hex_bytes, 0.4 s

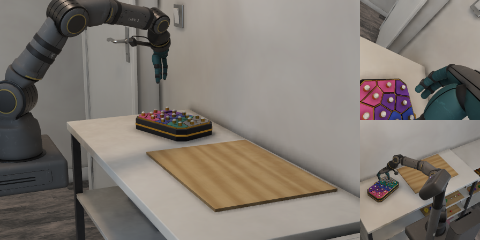R -67 334 1890, -1 100 0, 16 0 99, 52, tips 13 5 106, 18 69 105, 3 69 105. Base. Camera 513, 0 24 97, 100 1 0

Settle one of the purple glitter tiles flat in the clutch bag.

7F0A4F9C2800800800ABE8048A67FB80078A8018007A0802800800800
